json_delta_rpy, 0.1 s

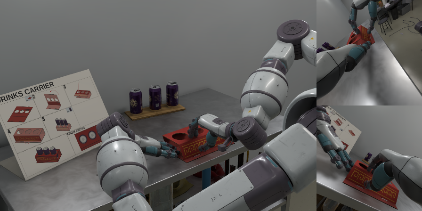R 623 193 857, 59 5 -80, 80 7 60, 38, tips 21 29 153, 30 88 155, 6 88 154. L 651 377 775, 4 -10 -99, -20 98 -10, 35, tips 73 -128 92, 37 -176 121, 6 -190 125. Base. Camera -443 970 1530, 80 -46 -37, -51 -86 -2

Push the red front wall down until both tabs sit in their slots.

{"right": {"position": {"x": 2.9, "y": 2.6, "z": 1.9}, "rotation": {"roll": -0.4, "pitch": 3.6, "yaw": 0.1}}, "left": {"grip": 0.17}}
